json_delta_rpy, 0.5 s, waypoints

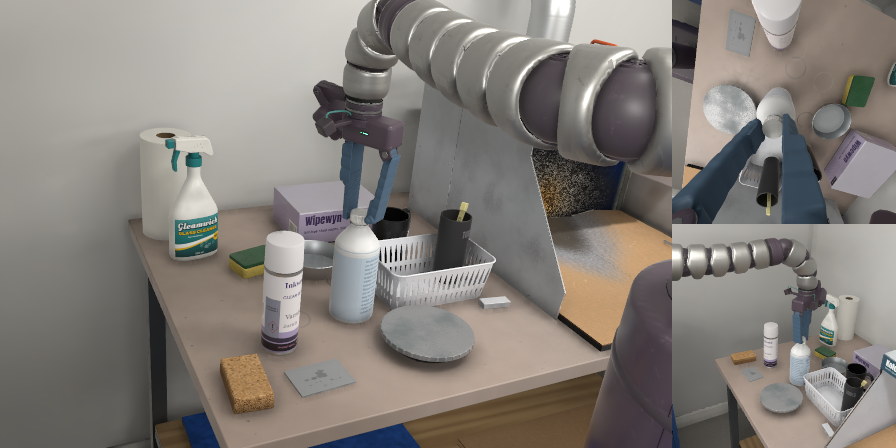R 722 83 213, 1 0 -100, 86 51 1, 34. Camera -292 635 710, 81 -42 -41, -42 -90 9

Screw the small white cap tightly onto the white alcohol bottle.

{"arm": {"position": {"x": 0.7, "y": -2.8, "z": -5.8}, "rotation": {"roll": 0.5, "pitch": 0.4, "yaw": -13.8}, "grip": 0.21}}
